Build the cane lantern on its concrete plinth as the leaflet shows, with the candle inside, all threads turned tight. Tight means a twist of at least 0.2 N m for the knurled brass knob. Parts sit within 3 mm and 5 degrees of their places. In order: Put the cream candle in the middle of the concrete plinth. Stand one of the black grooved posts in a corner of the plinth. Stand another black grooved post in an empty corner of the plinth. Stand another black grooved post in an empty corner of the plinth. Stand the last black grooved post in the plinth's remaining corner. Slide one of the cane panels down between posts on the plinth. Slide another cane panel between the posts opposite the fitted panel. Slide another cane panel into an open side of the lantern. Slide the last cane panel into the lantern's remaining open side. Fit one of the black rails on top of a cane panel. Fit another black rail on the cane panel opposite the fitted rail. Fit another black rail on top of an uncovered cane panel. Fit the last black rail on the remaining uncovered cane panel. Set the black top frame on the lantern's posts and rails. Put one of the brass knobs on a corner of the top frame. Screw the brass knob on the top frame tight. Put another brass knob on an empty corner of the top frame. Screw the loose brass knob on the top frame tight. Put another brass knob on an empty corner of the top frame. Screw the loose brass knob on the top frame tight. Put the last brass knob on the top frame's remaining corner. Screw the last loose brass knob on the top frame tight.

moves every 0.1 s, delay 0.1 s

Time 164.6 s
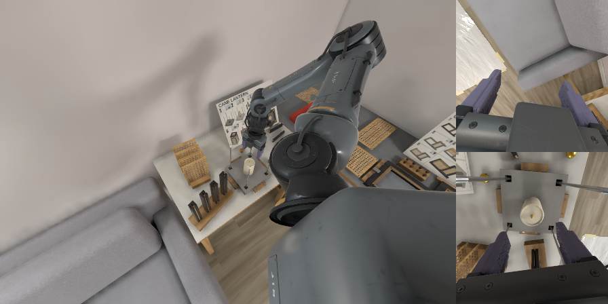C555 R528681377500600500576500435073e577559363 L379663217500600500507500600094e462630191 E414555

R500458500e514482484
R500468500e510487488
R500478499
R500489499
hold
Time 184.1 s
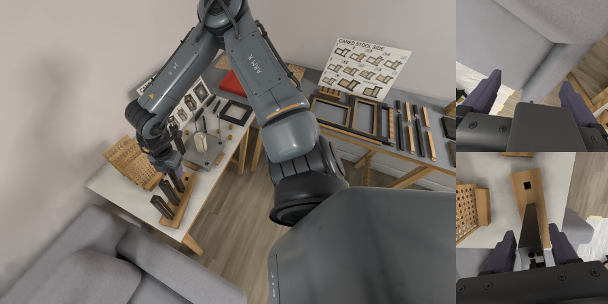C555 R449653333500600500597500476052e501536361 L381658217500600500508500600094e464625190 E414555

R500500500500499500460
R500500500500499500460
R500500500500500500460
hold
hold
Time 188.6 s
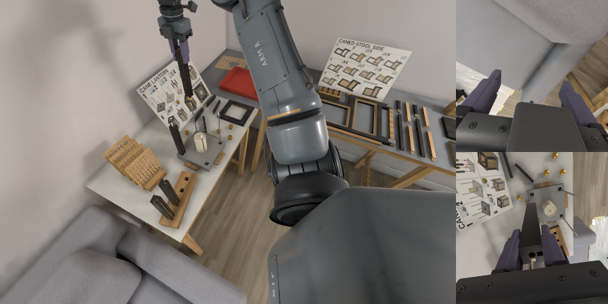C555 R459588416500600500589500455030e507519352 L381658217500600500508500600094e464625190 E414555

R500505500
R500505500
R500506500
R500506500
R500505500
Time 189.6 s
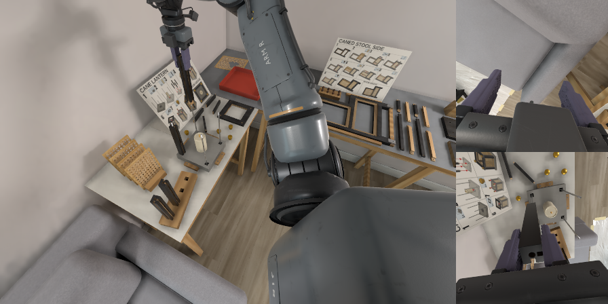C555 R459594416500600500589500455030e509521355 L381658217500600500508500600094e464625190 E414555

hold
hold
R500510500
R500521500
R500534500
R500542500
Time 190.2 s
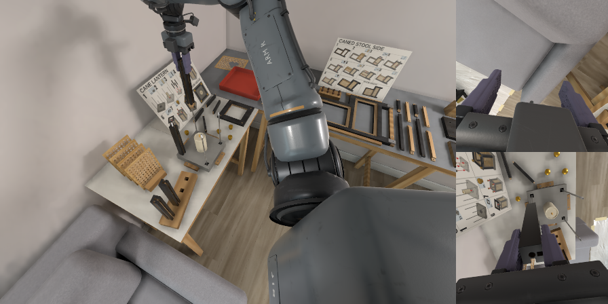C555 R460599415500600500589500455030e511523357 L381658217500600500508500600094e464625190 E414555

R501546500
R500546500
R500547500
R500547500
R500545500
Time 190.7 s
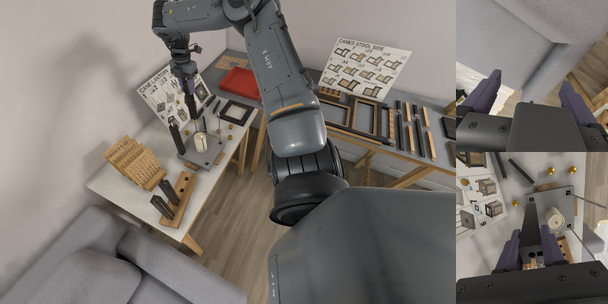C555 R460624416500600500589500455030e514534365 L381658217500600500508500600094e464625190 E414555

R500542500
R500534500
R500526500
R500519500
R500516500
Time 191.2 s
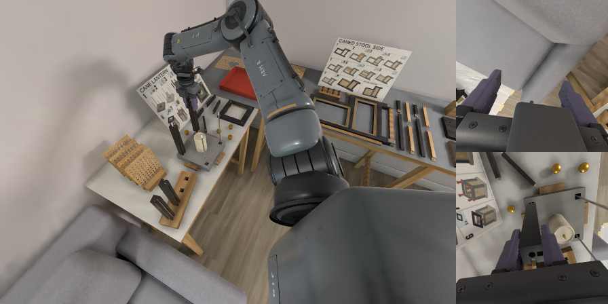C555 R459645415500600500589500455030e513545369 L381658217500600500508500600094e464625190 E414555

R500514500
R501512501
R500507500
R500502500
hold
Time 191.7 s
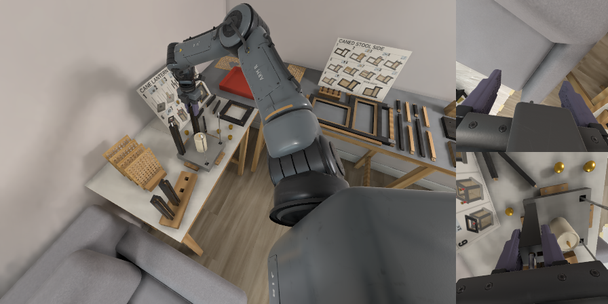C555 R459652416500600500589500455030e511548369 L381658217500600500508500600094e464625190 E414555

hold
R500500499
hold
R500500500
hold
R500500500500500500516
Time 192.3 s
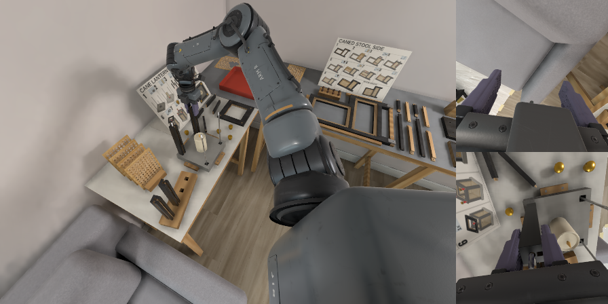C555 R459652416500600500589500455030e511548369 L381658217500600500508500600094e464625190 E414555

hold
hold
hold
hold
hold
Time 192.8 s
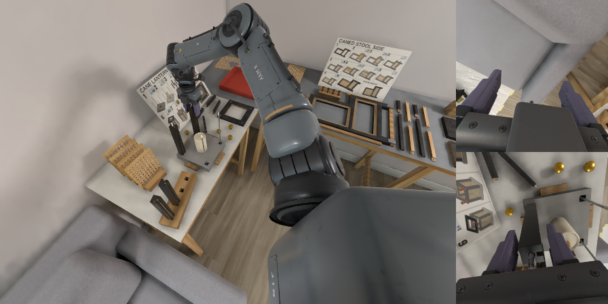C555 R459652416500600500589500455046e511548369 L381658217500600500508500600094e464625190 E414555

R500497500
R500489500
R500479500
R500471500
R500469495500500500506
R498473485499499500500
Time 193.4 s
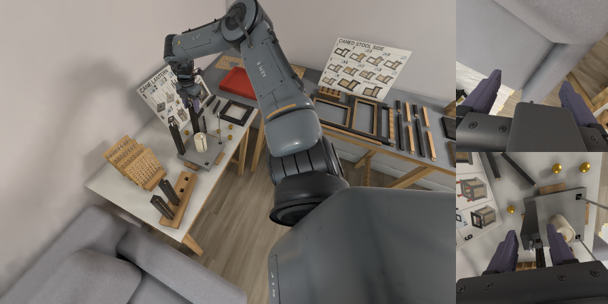C555 R459643415500600500589500455046e513544369 L381658217500600500508500600094e464625190 E414555

R496479471499498499500
R494485456500497499500
R493490449500497500500
R494493453500497500500
R495495463500497500500
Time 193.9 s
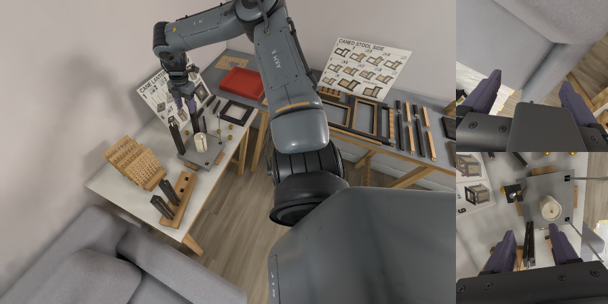C555 R457632397500600500591500459052e521536367 L381658217500600500508500600094e464625190 E414555

R496497475
R498499483499499500500
R499500485
R498500486499499499500
R498500488
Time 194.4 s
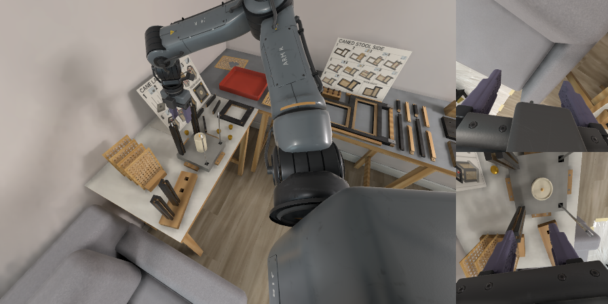C555 R455631383500600500592500461052e523534367 L381658217500600500508500600094e464625190 E414555

R498500489500499500500
R499500489
R498500486500499500500
R497501481500499500500
R496502472500498500500
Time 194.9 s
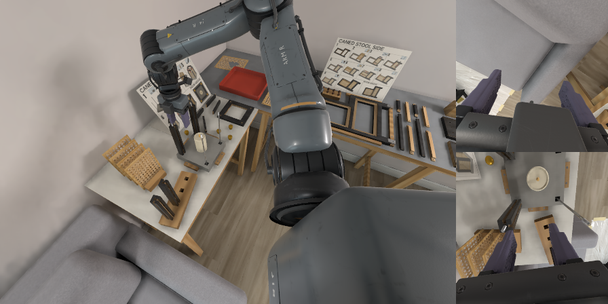C555 R454631377500600500593500463052e523534366 L381658217500600500508500600094e464625190 E414555

R495503458500497500500
R493504447500496500500
R491505441500496500500
R491505439499496500500
R492505439499496500500
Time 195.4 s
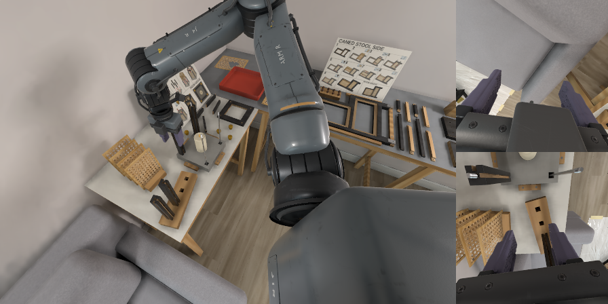C555 R451633353500600501595500469052e517532364 L381658217500600500508500600094e464625190 E414555

R493504442500496500500
R493504448500496500500
R494503458499497500500
R496502470499498500500
R497501482
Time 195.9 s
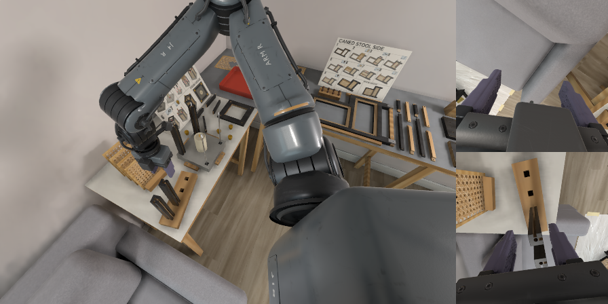C555 R447635325501600501597500475052e502527355 L381658217500600500508500600094e464625190 E414555

R498500492
hold
R500500500
hold
R500504500
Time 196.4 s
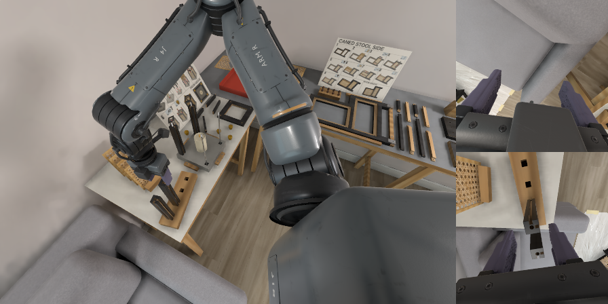C555 R446635318500600500597500476052e499526353 L381658217500600500508500600094e464625190 E414555

R500514501500499500500
R500523501
R501530500
R501530500
R500526500
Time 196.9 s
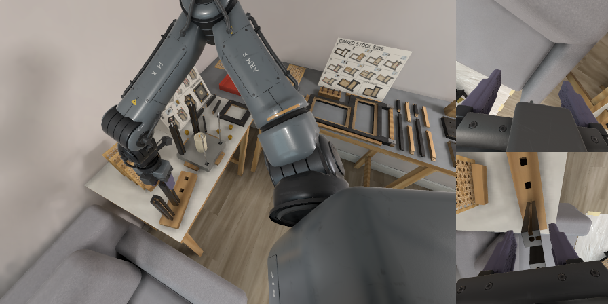C555 R446645318501600500597499477052e494530353 L381658217500600500508500600094e464625190 E414555

R499519500
R500509500
hold
hold
R500500500500500500460
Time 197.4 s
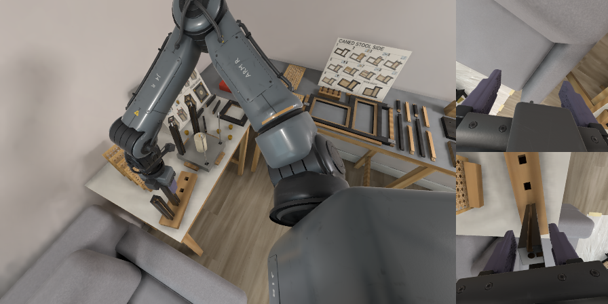C555 R446653318500600500597500477052e490534353 L381658217500600500508500600094e464625190 E414555

R500500500500500500460
R500500500500500500460
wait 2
R500500500500500500460
R500500500500500500490
R500500500500500500490
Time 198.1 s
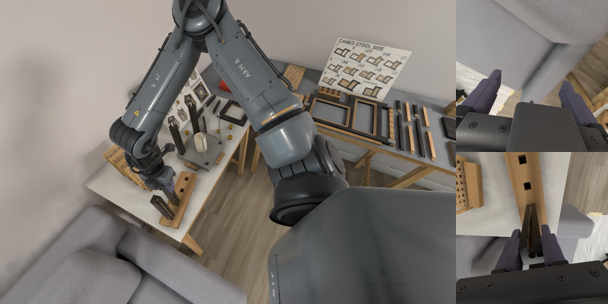C555 R446653318500600500597500477030e490534353 L381658217500600500508500600094e464625190 E414555

R500500500500500500490
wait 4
R500489500
R500479500
R500473501500499500500
R501471503500497500500
R506469511500492500500
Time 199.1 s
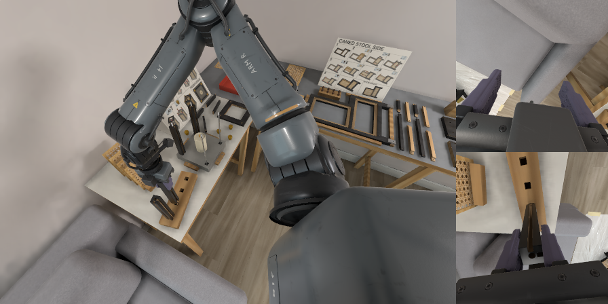C555 R446645318500600500597500478030e494530353 L381658217500600500508500600094e464625190 E414555

R512467521500485500500
R518461529500478500500
R521456534500473500500
R521454537500471499500
R521453538500471499500
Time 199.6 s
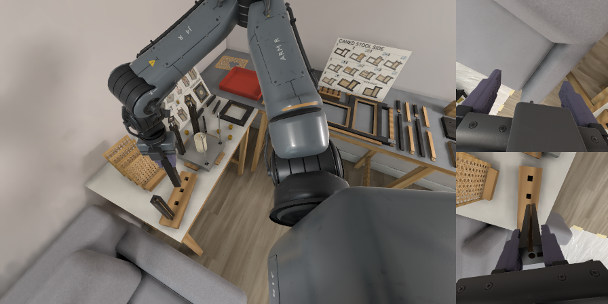C555 R453625331499600500599501510030e516524359 L381658217500600500508500600094e464625190 E414555

R522453537501471500500e545483494
R522454537501472500500e541473482
R521454537501473499500e535472477
R520456535501473500500e528477478
R517463530500477500500
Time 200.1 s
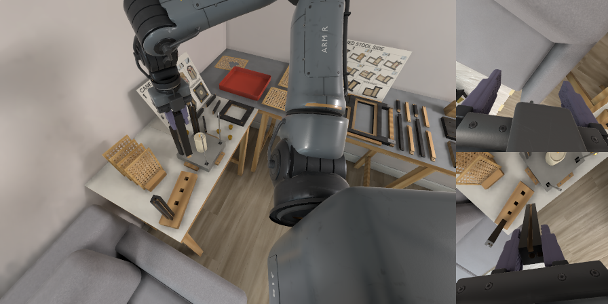C555 R465600351500600500580500560030e539514354 L381658217500600500508500600094e464625190 E414555

R514471525500481500500
R511480519501485499500
R508488514501489499500
R506495510500492500500
R505499509500494500500e504504503
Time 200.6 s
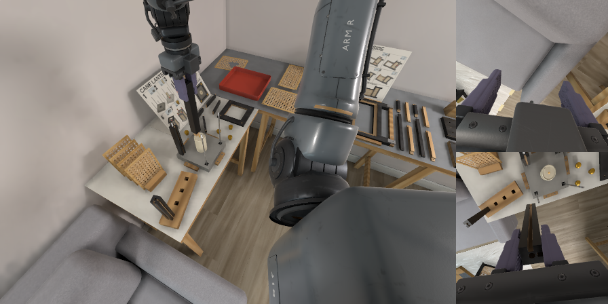C555 R474587363500600500555500583030e548509347 L382660217500600500508500600094e465626190 E414555

R505503509500493500500
R505504509500493500500
R503503506500495500500
R501501502
hold
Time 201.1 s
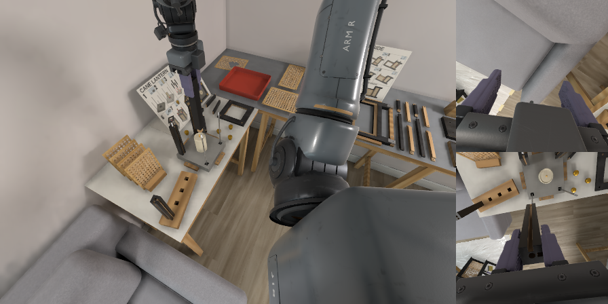C555 R475587367500600500545500589030e548508348 L381658217500600500508500600094e464625190 E414555

hold
R500501500
R500503500
R500505500
R500506501501500500500
R500505501
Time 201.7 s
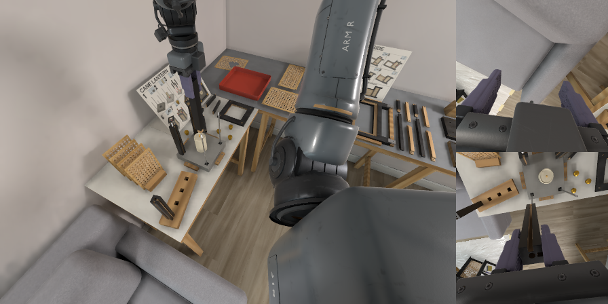C555 R475588367500600500545500589030e548509348 L381658217500600500508500600094e464625190 E414555

R500505501
R500505500
R500505500
R500506500
R500506500
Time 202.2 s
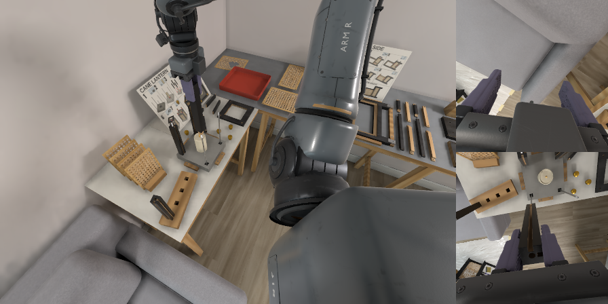C555 R475591368500600501545499589030e548510349 L381658217500600500508500600094e464625190 E414555

R500505500
R500505500
R500505500
R500503500
hold
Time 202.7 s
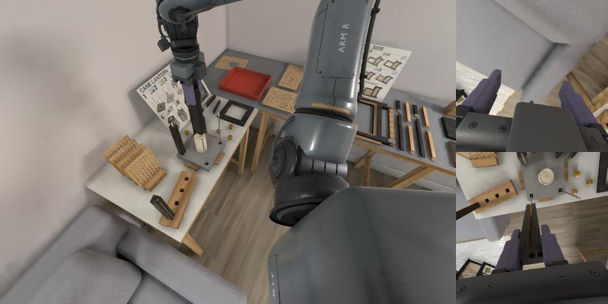C555 R475594368500600500545499589030e548512351 L381658217500600500508500600094e464625190 E414555

hold
R500510500
R500521501
R500533500
R500542500
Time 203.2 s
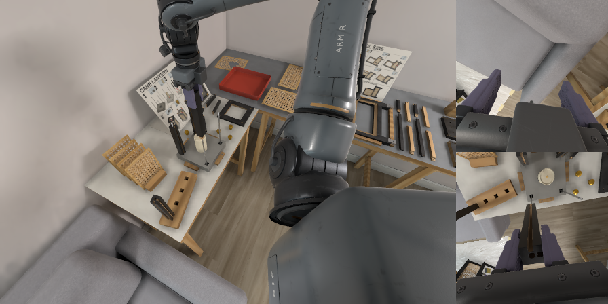C555 R475599368500600500545499589030e548514353 L381658217500600500508500600094e464625190 E414555

R500547500
R500547500
R500547500
R500546500
R500545500
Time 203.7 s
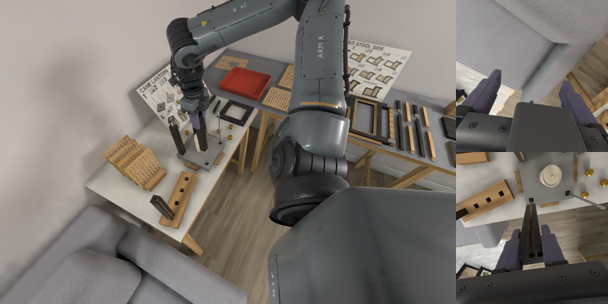C555 R475624368500600500545499589030e544526363 L381658217500600500508500600094e464625190 E414555

R500542500
R500534500
R500525501
R500519501
R500516501
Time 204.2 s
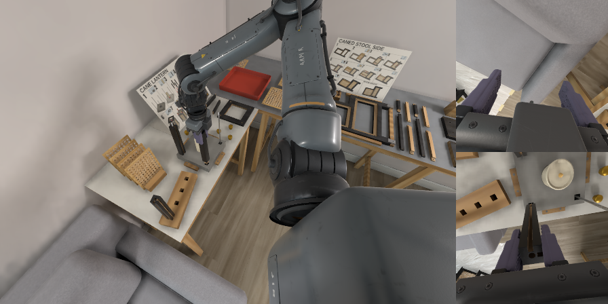C555 R475645368500600500545499589030e539537369 L381658217500600500508500600094e464625190 E414555

R500514501
R500512501
R500507501
hold
hold
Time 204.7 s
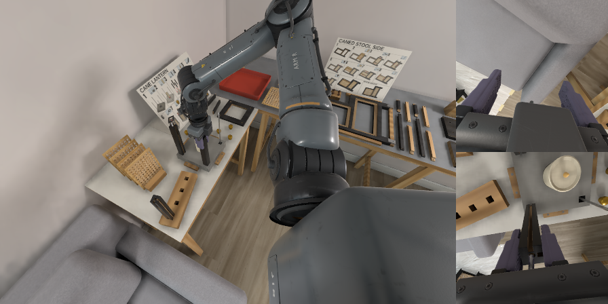C555 R475652368500600500545499589030e537542371 L381658217500600500508500600094e464625190 E414555

hold
hold
hold
hold
R500500500500500500516
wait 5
R500496500
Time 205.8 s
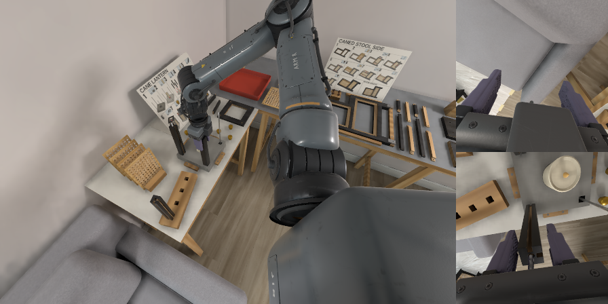C555 R475652368500600500545499589046e537542371 L381658217500600500508500600094e464625190 E414555

R500488500
R500479500
R500473500
R499470500500500500506
R499471498
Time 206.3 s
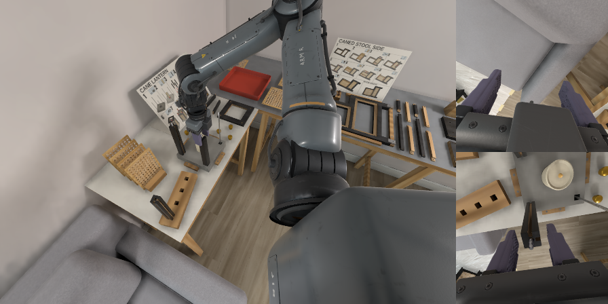C555 R475642368500600501545499589046e539536369 L381658217500600500508500600094e464625190 E414555

R499476497
R499484497
R498490497
R497493495
R496495493500499499500
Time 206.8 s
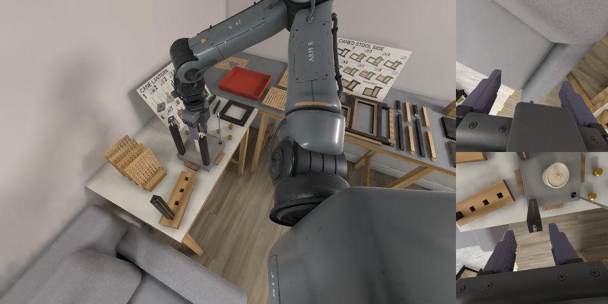C555 R474632366500600501545499589052e542530366 L381658217500600500508500600094e464625190 E414555

R495498490
R495500489500499500500
R495500490
R494500490500499500500
R495500491
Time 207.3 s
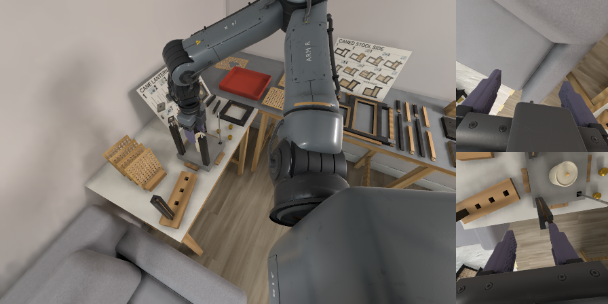C555 R472631361501600501543499590052e539531366 L381658217500600500508500600094e464625190 E414555

R496500492500499500500
R496500492
R494501488499498500500
R490502480499497500500
R484503470500497500500
